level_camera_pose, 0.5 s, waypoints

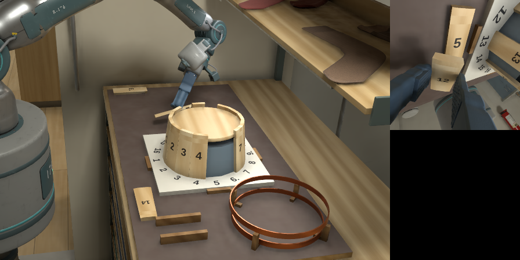R -22 618 1351, -36 74 -56, 10 -57 -82, 37. Base. Camera 701, 2 46 89, 100 -5 0
R494654588464574444510443418037 B500500500

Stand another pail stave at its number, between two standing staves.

R487647580484564425467424443027
